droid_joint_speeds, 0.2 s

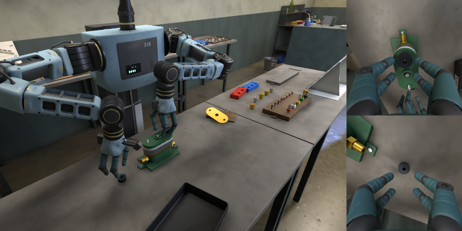R joints 102 76 -123 134 -100 79 -66, 315 -280 61, -10 -7 -99, 56 -83 0, 39, tips 18 -28 131, 19 27 131, -19 26 131, -19 -27 131. L joints 73 11 -83 110 -105 93 88, 321 -68 118, -2 -10 -99, 99 -16 0, 36, tips 18 26 131, 19 -26 131, -19 -25 131, -19 25 131. Torso joints 735. Base. Camera 834 -503 554, -63 60 -49, 70 72 -2

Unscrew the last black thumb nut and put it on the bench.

[0.01, 0.00, 0.01, 0.00, 0.01, 0.01, 0.00, 0.65, 0.000, 0.000, 0.000, 0.000, 0.000, 0.000, 0.000, 0.000, 0.000, 0.000, 0.000, 0.000, 0.11, -0.02, -0.07, -0.08, 0.28, 0.01, -2.12, 0.68, 0.000, 0.000, 0.000, 0.000, 0.000, 0.000, 0.000, 0.000, 0.000, 0.000, 0.000, 0.000, -0.004, 0.000, 0.000, 0.00]
